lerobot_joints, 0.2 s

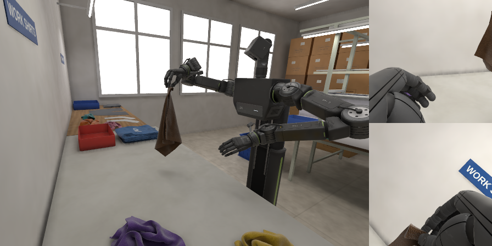R joints 104 38 -83 105 48 -63 63, 615 -61 476, 48 13 -87, 84 23 50, 0, tips 15 37 103, 17 49 106, 3 47 105, -10 41 103, -24 43 92. L joints 43 76 -77 136 -16 -38 131, 450 167 208, 37 -63 -69, -93 -21 -30, 43, tips 13 -12 104, 18 -67 105, 3 -67 105, -11 -68 102, -23 -69 92. Torso joints 793. Base. Camera 987 729 514, -49 -84 -24, -87 49 3
{"right_j1.pos": 103.6, "right_j2.pos": 37.7, "right_j3.pos": -83.4, "right_j4.pos": 104.9, "right_j5.pos": 47.8, "right_j6.pos": -63.2, "right_j7.pos": 62.9, "right_grip.pos": 0, "right_thumb_x.pos": 14.9, "right_thumb_y.pos": 36.7, "right_thumb_z.pos": 103.0, "right_index_x.pos": 17.1, "right_index_y.pos": 49.3, "right_index_z.pos": 106.2, "right_middle_x.pos": 2.9, "right_middle_y.pos": 46.7, "right_middle_z.pos": 105.2, "right_ring_x.pos": -10.2, "right_ring_y.pos": 40.7, "right_ring_z.pos": 102.6, "right_little_x.pos": -23.6, "right_little_y.pos": 43.2, "right_little_z.pos": 92.0, "left_j1.pos": 43.0, "left_j2.pos": 75.9, "left_j3.pos": -77.4, "left_j4.pos": 135.7, "left_j5.pos": -15.6, "left_j6.pos": -37.8, "left_j7.pos": 131.4, "left_grip.pos": 53, "left_thumb_x.pos": 12.8, "left_thumb_y.pos": -11.7, "left_thumb_z.pos": 104.4, "left_index_x.pos": 17.7, "left_index_y.pos": -67.2, "left_index_z.pos": 105.2, "left_middle_x.pos": 3.4, "left_middle_y.pos": -66.8, "left_middle_z.pos": 105.4, "left_ring_x.pos": -10.6, "left_ring_y.pos": -67.6, "left_ring_z.pos": 102.0, "left_little_x.pos": -23.4, "left_little_y.pos": -69.2, "left_little_z.pos": 92.0, "t1.pos": 792.6, "forward.pos": 0.0, "left.pos": 0.0, "turn_left.pos": 0.0}

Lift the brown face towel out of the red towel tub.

{"right_j1.pos": 102.7, "right_j2.pos": 37.9, "right_j3.pos": -83.7, "right_j4.pos": 105.4, "right_j5.pos": 46.6, "right_j6.pos": -62.8, "right_j7.pos": 63.5, "right_grip.pos": 0, "right_thumb_x.pos": 14.7, "right_thumb_y.pos": 51.7, "right_thumb_z.pos": 95.8, "right_index_x.pos": 16.6, "right_index_y.pos": 34.5, "right_index_z.pos": 100.2, "right_middle_x.pos": 3.8, "right_middle_y.pos": 42.0, "right_middle_z.pos": 103.0, "right_ring_x.pos": -10.2, "right_ring_y.pos": 40.6, "right_ring_z.pos": 102.6, "right_little_x.pos": -23.6, "right_little_y.pos": 43.1, "right_little_z.pos": 92.0, "left_j1.pos": 36.0, "left_j2.pos": 72.9, "left_j3.pos": -74.8, "left_j4.pos": 135.7, "left_j5.pos": -25.9, "left_j6.pos": -43.5, "left_j7.pos": 147.0, "left_grip.pos": 54, "left_thumb_x.pos": 12.9, "left_thumb_y.pos": -11.9, "left_thumb_z.pos": 104.4, "left_index_x.pos": 17.7, "left_index_y.pos": -67.0, "left_index_z.pos": 105.3, "left_middle_x.pos": 3.4, "left_middle_y.pos": -67.8, "left_middle_z.pos": 105.4, "left_ring_x.pos": -10.6, "left_ring_y.pos": -67.5, "left_ring_z.pos": 102.0, "left_little_x.pos": -23.3, "left_little_y.pos": -68.9, "left_little_z.pos": 92.0, "t1.pos": 792.6, "forward.pos": 0.0, "left.pos": 0.1, "turn_left.pos": 0.0}
